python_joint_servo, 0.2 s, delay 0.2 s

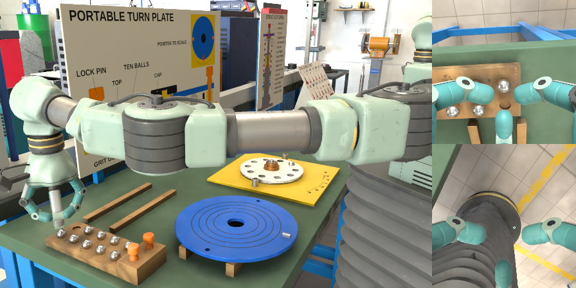R joints 119 68 -97 129 -111 122 -14, 342 -313 170, 0 0 -100, -83 -56 0, 40, tips 0 -28 133, 24 14 133, -24 13 133. L joints 89 76 -86 56 -129 113 0, 417 681 50, 0 -1 -100, 55 83 -1, 23, tips 0 20 132, 17 -10 132, -17 -10 133. Torso joints 291. Base. Camera -299 743 424, 82 -48 -31, -50 -87 1
right.servo_j([2.084, 1.181, -1.695, 2.251, -1.930, 2.129, -0.241])
right.gripper.move(0.040)
right.move_thumb(0.000, -0.028, 0.133)
right.move_index(0.024, 0.014, 0.133)
right.move_middle(-0.024, 0.013, 0.133)
left.servo_j([1.554, 1.318, -1.493, 0.985, -2.248, 1.976, 0.001])
left.gripper.move(0.023)
left.move_thumb(0.000, 0.020, 0.132)
left.move_index(0.017, -0.010, 0.132)
left.move_middle(-0.017, -0.010, 0.133)
torso.move(0.291)
base.move(0.000, 0.000, 0.000)

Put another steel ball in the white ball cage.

right.move_thumb(0.000, -0.029, 0.132)
right.move_middle(-0.025, 0.014, 0.133)
left.servo_j([1.531, 1.319, -1.487, 0.993, -2.231, 1.952, 0.021])
left.move_thumb(0.000, 0.019, 0.132)
